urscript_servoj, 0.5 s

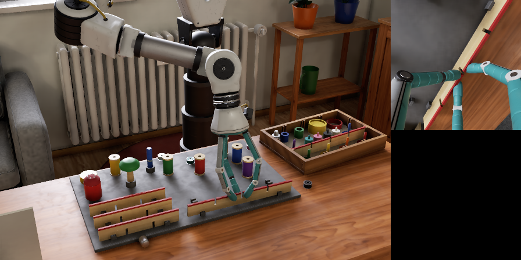R joints 70 53 -92 106 55 -69 68, 636 -282 878, 30 -3 -95, 95 -12 30, 15, tips 0 2 195, 15 12 201, -15 13 201. Torso joints 439. Base. Camera 1405 -830 1534, -77 44 -46, 50 87 -1
servoj([1.2268, 0.9259, -1.6102, 1.8517, 0.9674, -1.2001, 1.1811])
rq_move(233)
set_thumb([0.000, 0.002, 0.195])
set_index([0.015, 0.012, 0.201])
set_middle([-0.015, 0.013, 0.201])
set_torso([0.439])
set_base([0.000, 0.000, 0.0000])

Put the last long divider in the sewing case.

rq_move(231)
set_thumb([0.000, 0.020, 0.186])
set_index([0.010, -0.008, 0.196])
set_middle([-0.007, -0.009, 0.194])
set_base([0.000, 0.000, 0.0001])
